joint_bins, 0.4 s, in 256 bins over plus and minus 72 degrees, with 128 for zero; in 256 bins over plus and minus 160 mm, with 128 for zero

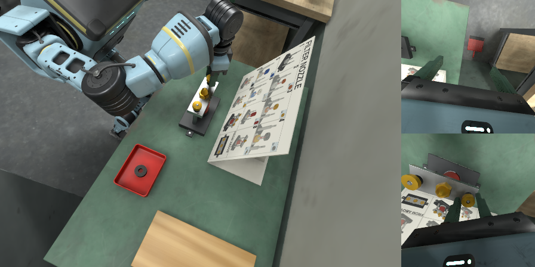R joints 140 17 -81 79 -79 105 -152, 559 -68 139, 0 0 -100, -58 81 0, 35. L joints 159 43 -95 99 -63 104 -122, 487 221 197, 0 0 -100, 0 100 0, 110. Torso joints 261. Base. Camera 674 -513 650, -10 43 -90, 90 43 10

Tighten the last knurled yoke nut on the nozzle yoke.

136 129 115 128 137 120 208 53 128 128 128 128 128 128 128 255 129 128 128 128
